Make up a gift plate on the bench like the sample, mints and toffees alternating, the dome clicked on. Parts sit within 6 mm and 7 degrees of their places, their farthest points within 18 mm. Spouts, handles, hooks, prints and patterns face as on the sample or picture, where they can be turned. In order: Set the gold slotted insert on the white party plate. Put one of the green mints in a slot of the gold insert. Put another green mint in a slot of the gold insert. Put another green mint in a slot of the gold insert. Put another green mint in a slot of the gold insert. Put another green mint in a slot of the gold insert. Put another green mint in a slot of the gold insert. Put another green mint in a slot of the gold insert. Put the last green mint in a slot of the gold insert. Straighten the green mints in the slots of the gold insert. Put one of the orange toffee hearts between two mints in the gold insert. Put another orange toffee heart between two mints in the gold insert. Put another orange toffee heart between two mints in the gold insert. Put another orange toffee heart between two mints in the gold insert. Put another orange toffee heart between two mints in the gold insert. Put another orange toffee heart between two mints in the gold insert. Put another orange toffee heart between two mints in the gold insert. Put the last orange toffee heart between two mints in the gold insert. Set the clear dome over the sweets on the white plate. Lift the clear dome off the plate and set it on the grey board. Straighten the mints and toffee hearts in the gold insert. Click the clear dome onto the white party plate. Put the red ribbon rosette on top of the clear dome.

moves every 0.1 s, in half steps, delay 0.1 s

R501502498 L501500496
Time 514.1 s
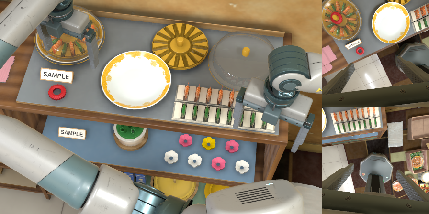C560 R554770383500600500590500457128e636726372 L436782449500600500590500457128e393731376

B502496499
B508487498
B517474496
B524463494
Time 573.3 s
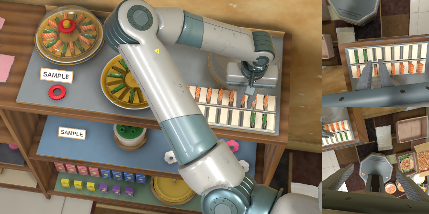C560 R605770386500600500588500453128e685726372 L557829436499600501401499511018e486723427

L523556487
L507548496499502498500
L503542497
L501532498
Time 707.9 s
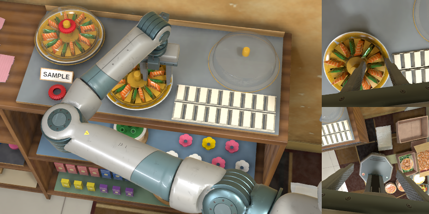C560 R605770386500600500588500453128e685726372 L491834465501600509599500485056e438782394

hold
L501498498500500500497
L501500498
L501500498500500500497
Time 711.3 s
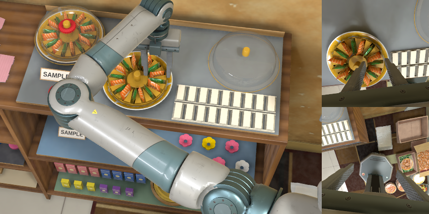C560 R605770386500600500588500453128e685726372 L491827467500600493600500495053e442769403

L498494521515438500500
L500504515511454501500
hold
hold
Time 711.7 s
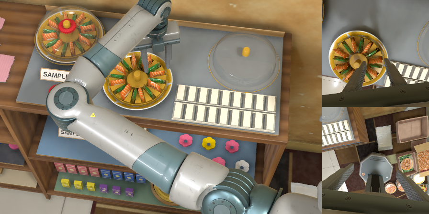C560 R604770386500600500588500453128e685726372 L491826470500600499597500522053e442770402

hold
hold
hold
L499514496511498503500
L497526497518498505500
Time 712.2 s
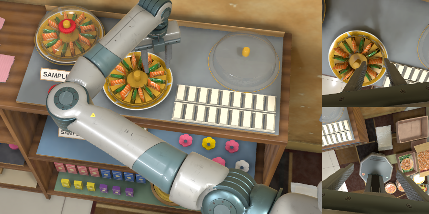C560 R605770386500600500588500453128e685726372 L491827470500600501597500524053e441771401

L496530495518500503500
L499524496
L501516498
hold
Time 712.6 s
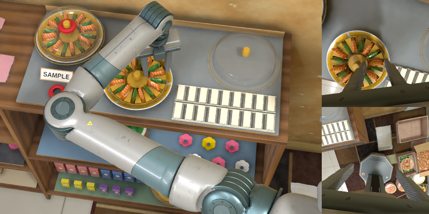C560 R604770386500600500588500453128e685726372 L490831470498600508597500524053e440776398

hold
L499500498500500500497
L499500496
L499500496500500500497
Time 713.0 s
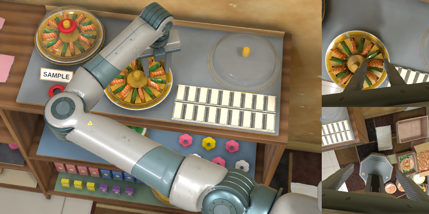C560 R605770386500600500588500453128e685726372 L490831470498600508597500524050e440776398

hold
L501500498501500502497
hold
L501500498500500500497
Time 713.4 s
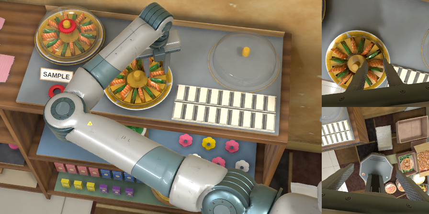C560 R605770386500600500588500453128e685726372 L490831470498600508597500524044e440776398

hold
hold
L501494498
L501490498
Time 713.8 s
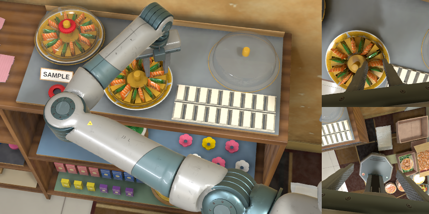C560 R605770386500600500588500453128e685726372 L490831470498600508597500524044e440776398

L502486499491500498500
L502488501482500497500
L503492503476500494500
L504496505474500495500
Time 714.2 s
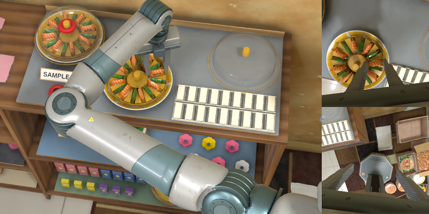C560 R605770386500600500588500453128e685726372 L491829470500600500597500524044e441771401

L502502501480500495500
L500506500
L501510498
L499512496
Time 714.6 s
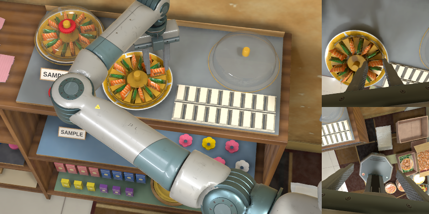C560 R605770386500600500588500453128e685726372 L491830471502600491597500524044e444766405

L501510496
hold
hold
L499502498500500500509
